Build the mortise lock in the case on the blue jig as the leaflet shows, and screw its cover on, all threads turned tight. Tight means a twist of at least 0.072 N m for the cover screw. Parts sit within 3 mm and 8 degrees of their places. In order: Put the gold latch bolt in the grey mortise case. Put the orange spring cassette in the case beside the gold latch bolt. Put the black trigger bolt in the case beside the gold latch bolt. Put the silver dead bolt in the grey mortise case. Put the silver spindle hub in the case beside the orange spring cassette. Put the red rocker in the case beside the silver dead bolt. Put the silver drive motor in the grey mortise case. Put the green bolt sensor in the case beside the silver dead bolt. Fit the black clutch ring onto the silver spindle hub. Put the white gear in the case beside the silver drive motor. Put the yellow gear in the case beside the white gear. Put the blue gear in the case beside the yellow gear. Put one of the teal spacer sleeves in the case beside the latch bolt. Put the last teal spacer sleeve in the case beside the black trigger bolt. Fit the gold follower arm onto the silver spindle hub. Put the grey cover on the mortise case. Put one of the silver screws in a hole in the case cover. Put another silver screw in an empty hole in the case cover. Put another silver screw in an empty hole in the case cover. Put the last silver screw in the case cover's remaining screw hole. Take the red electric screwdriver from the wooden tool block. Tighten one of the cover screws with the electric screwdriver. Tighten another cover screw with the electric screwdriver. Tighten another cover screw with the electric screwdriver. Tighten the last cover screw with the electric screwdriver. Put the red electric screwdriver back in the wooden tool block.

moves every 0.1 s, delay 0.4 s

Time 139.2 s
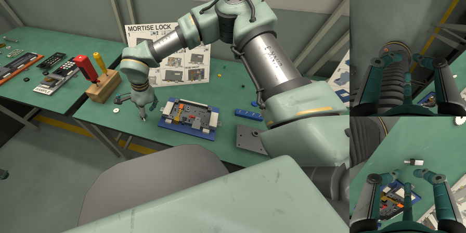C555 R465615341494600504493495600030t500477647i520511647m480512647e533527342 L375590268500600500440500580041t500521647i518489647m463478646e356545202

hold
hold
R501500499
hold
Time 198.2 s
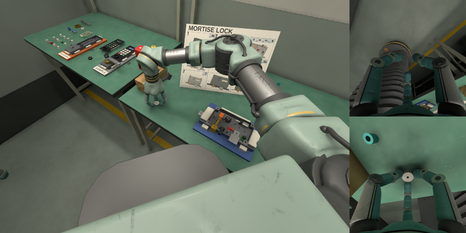C555 R473628365500600500519500402025t500480646i518511646m482510647e539552345 L375589268500600500440500580041t500521647i518489647m463478646e356545202

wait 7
Rt500502500i499499500m501500500
hold
R501501499
Rm502499500
hold
hold
hold
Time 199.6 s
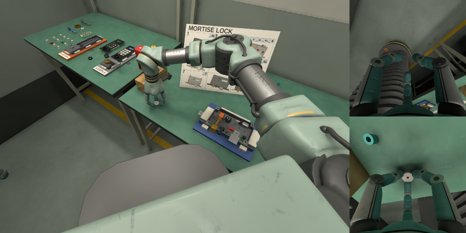C555 R473628365500600500519500402023t500481647i517510647m483510647e539552345 L375589268500600500440500580041t500521647i518489647m463478646e355545202

hold
hold
R502500499
R502499499
R502497499
R501494499
R501491499
R501489499
R501490499t500502500
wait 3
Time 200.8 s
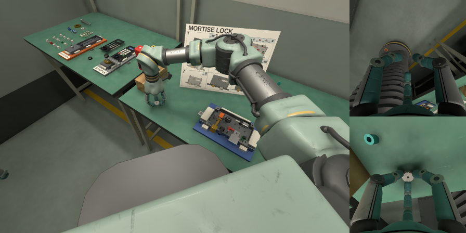C555 R473627365500600500519500402023t500481647i517510647m483510647e539552345 L375589268500600500440500580041t500521647i518489647m463478646e356545202

hold
R501497499 L502497500
R501494499 L504495501
R503485499500501500500 L510493508
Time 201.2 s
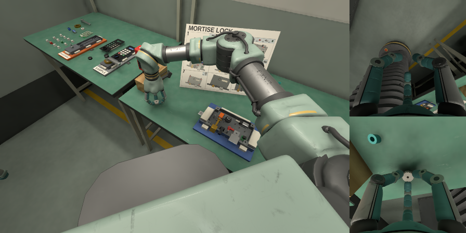C555 R473625365500600500519500402023t500481648i517510647m483510647e540550345 L375589268500600500440500580041t500521647i518489647m463478646e356545202

R506475498500503500500 L518492516
R517467495500506500500 L529493527
R530464491500509500500 L537495535
R545470487500511500500 L541497539
R555478483500512500500 L541499539
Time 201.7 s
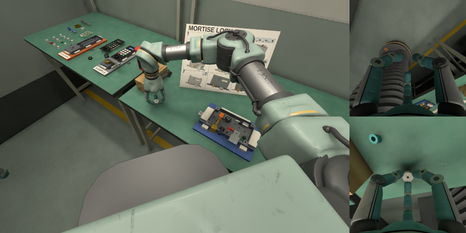C555 R473623365500600500518500402023t500481648i517510647m483510647e540550345 L376589269500600500440500580041t500521647i518489647m463478646e355544203

R561486481500512500500 L535502533
R563491480500513500500 L528503525
R563494480499513500500 L518504516
R563495480499513500500 L510503508
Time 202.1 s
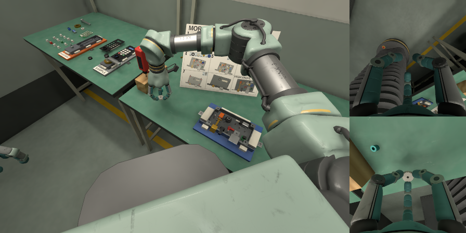C555 R482614363500600500510500400023t500481648i517510647m483510647e547543345 L386587279500600500440500580041t500521647i518489647m463478646e354540216

R564495480499513500500 L505502503
R564495480500513500500
R564496480500513500500
R563496480500512500500
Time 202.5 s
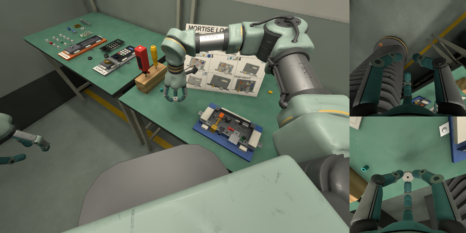C555 R502611356500600500495500400023t500481648i517510647m483510647e570541342 L394589287500600500440500580041t500521647i518489647m463478646e354538230

R560497481500511500500
R555498483499510500500
R546500485
R536502489
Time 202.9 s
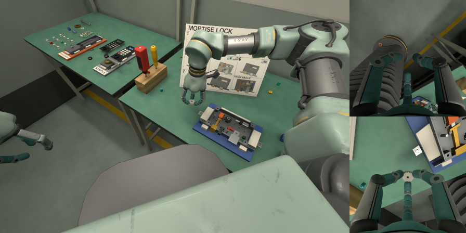C555 R518610352500600501484500401023t500481648i517510647m483510647e584541338 L394589288500600500440500580041t500521647i518489647m463478646e354538231

R523503492
R513503496
R505502497500500499500
hold
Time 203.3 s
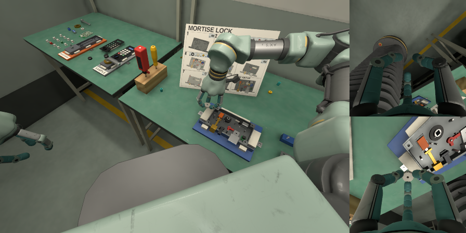C555 R534610347499600500474500403023t500481648i517510647m483510647e600542329 L394589288500600500440500580041t500521647i518489647m463478646e354538231

hold
hold
hold
hold
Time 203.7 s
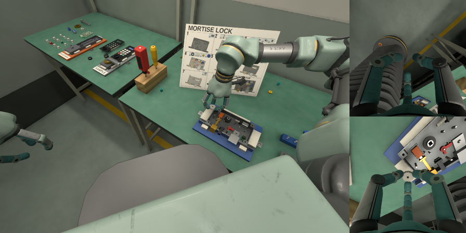C555 R538611346500600500473500404023t500481648i517510647m483510647e605543325 L394589288500600500440500580041t500521647i518489647m463478646e354538231

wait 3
B497498503
B490491511
R500498499 B479481523
B468471536
R505498497501500501500 B459463545
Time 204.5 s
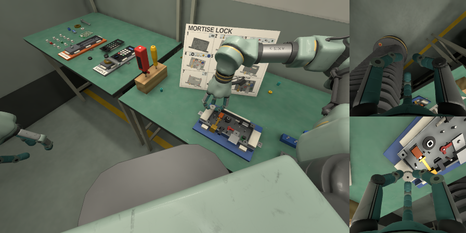C555 R538611346500600500473500404023t500481648i517510647m483510647e605543325 L394589288500600500440500580041t500521647i518489647m463478646e354538231

B454458551
B452455554
B453456554
B457460549
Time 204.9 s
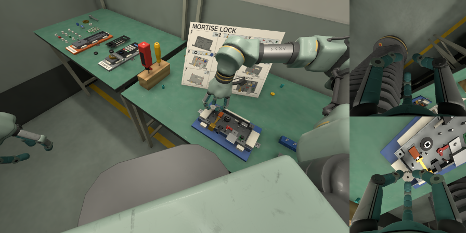C555 R539611345501600500473500404023t500481648i517510647m483510647e606543324 L395590287500600499440501580041t500521647i518489647m463478646e353538233

B464467541
B473476530
B484487517
hold
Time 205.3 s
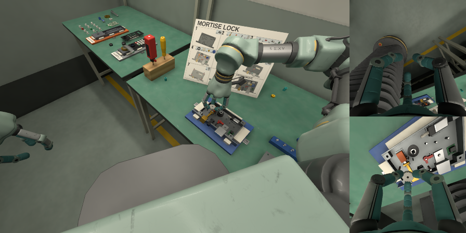C555 R538611347500600500474500404023t500481648i517510647m483510647e604543326 L394589288500600500440500580041t500521647i518489647m463478646e351538236

hold
hold
hold
hold
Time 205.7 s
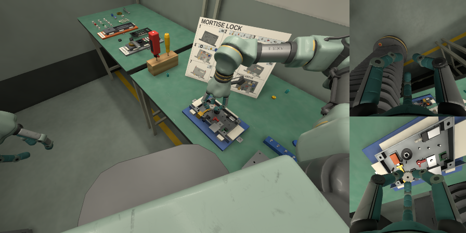C555 R537611347500600500473500404023t500481648i517510647m483510647e603543327 L393589289500600500440500580041t500521647i518489647m463478646e352538233

hold
hold
hold
hold
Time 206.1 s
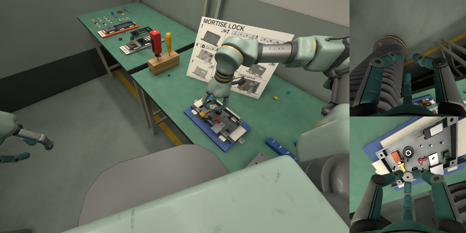C555 R538611346500600500473500404023t500481648i517510647m483510647e605543325 L394589288500600500440500580041t500521647i518489647m463478646e354538230

hold
hold
hold
R503499498
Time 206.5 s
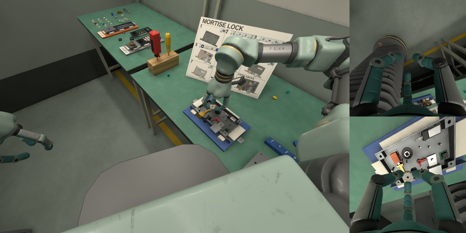C555 R538611346500600500473500404023t500481648i517510647m483510647e605543326 L394589288500600500440500580041t500521647i518489647m463478646e354538231

R506501498
R515504496500502500500
R524507493500504500500
R534511490500507500500
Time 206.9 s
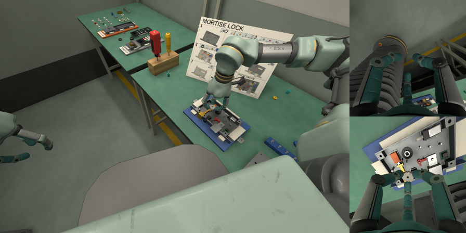C555 R538611346500600500474500404023t500481648i517510647m483510647e605543325 L394589288500600500440500580041t500521647i518489647m463478646e354538231

R539514488500508500500
R536517489500507500500
R529517491500506500500
R518514494
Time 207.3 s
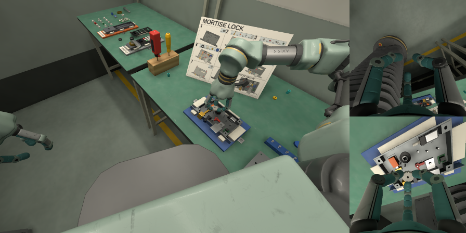C555 R544613345500600500471500404023t500481648i517510647m483510647e610544321 L394589288500600500440500580041t500521647i518489647m463478646e354538231

R510510497
hold
hold
hold
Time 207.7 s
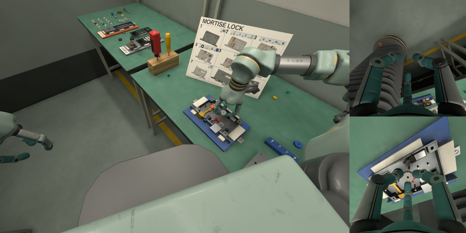C555 R552618343500600500465500406023t500481648i517510647m483510647e615546316 L394589288500600500440500580041t500521647i518489647m463478646e353538231

hold
hold
hold
R500499499
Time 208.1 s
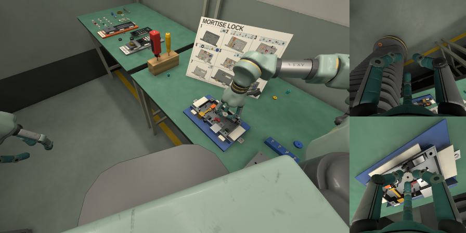C555 R554620342500600500464500407023t500481648i517510647m483510647e617547314 L394589288500600500440500580041t500521647i518489647m463478646e354538231

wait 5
R500499499501500500500
R500500498503500500500
R500501498504500499500
R501501498
R501502499
R501504499
R500504499
hold
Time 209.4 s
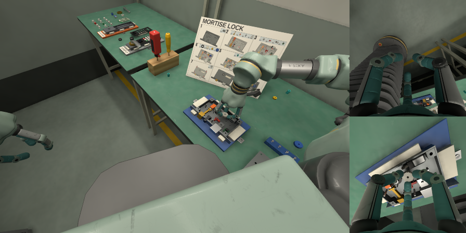C555 R554620342500600502464502407023t500481648i517510647m483510647e617548313 L394589288500600500440500580041t500521647i518489647m463478646e354538231

hold
hold
hold
hold
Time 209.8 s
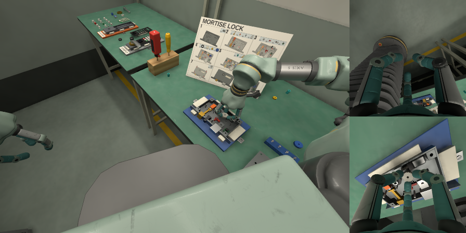C555 R554621342501600503464504407023t500481648i517510647m483510647e617548314 L394589288500600500440500580041t500521647i518489647m463478646e354538231

Rt500501500i499500500m501500500
Rt500499500i501500500m499500500
Rt500498500i502501500m498501500
Rt500496500i503502500m497502500
Rt500495500i504502500m496502500
Rt500497499i502501499m497501499
Rt500499499m499500499
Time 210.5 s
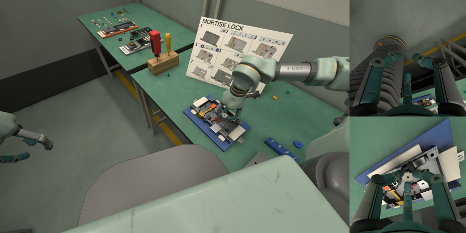C555 R554622342501600504464504407025t500480648i518510647m483510648e617548314 L394589288500600500440500580041t500521647i518489647m463478646e354538231

Rt500501499
hold
hold
hold
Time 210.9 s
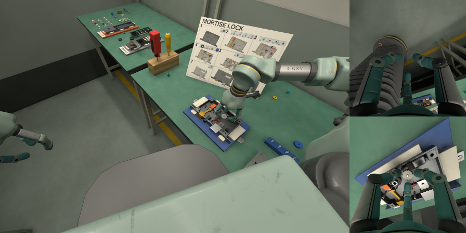C555 R554622342501600503464504407032t500475647i521512647m479512647e617548314 L394589288500600500440500580041t500521647i518489647m463478646e354538231

Ri499500500
R500497499
R500494499
R500488499
R501483499
R501481499
R500481499
R500486499
hold
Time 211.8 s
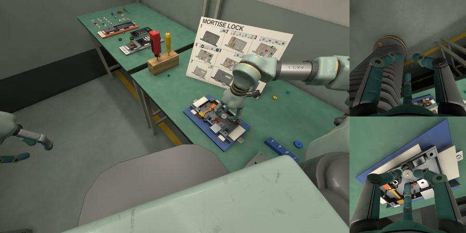C555 R554620342501600504464504407031t500476647i520512646m479512647e617548313 L394589288500600500440500580041t500521647i518489647m463478646e354538231

hold
hold
hold
hold
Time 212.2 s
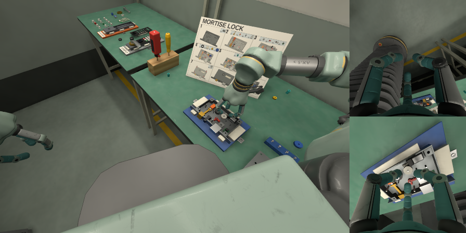C555 R554615342501600504464504407031t500476647i520512646m479512647e618546313 L394589288500600500440500580041t500521647i518489647m463478646e354538231

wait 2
R504496501t500502499i499499499m502499499
R510493504t500506498i494496498m507496498
R528491512500498500500t500502500i499499500m502499500
R547492520500496500500t500503499i496498499m504498498
R564494528499494500500t500498501i502501501m498501501
R574497532499492500500t500499501
